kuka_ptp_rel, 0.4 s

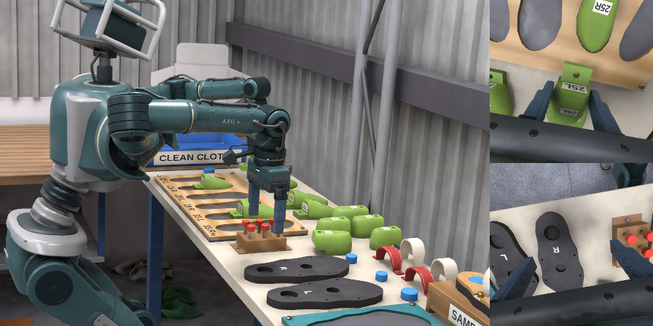R joints 46 122 -45 121 112 -84 7, 250 -481 115, 1 0 -100, 1 100 0, 110. L joints 92 23 -80 90 91 -100 62, 480 69 89, 1 -1 -100, 8 100 -1, 51. Torso joints 255. Base. Camera -469 -1900 633, 41 88 -24, 91 -41 5

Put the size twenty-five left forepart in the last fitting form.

L: PTP_REL {A1 -1.24, A2 15.78, A3 2.40, A4 21.96, A5 3.51, A6 -0.91, A7 6.44}
L: GRIP(41.4)
